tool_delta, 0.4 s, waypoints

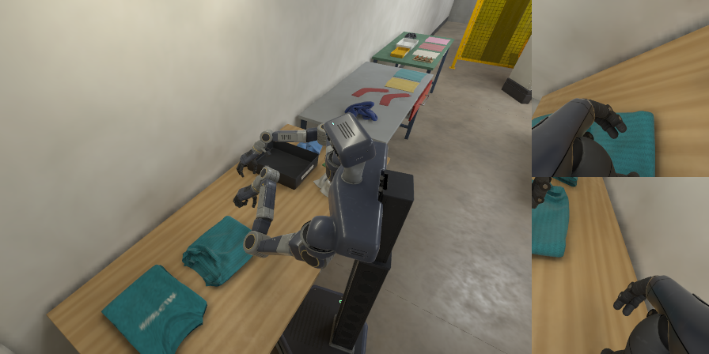R -101 1024 1258, 0 100 0, -95 0 -30, 51, tips 15 14 125, 24 80 126, 6 80 126, -10 40 66, -21 39 59. L -98 1025 1015, 0 100 -1, 99 0 -12, 52, tips 15 -13 125, 23 -80 125, 6 -80 126, -10 -40 66, -21 -39 60. Base. Camera 1987, 0 64 77, 100 0 0

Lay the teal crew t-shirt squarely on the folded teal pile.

R500500500500500500499t500500500i500500500m500499500r500501499l500500501 L500500500500500501500t500500500i500500500m500501500r500499500l500500500 B446416635
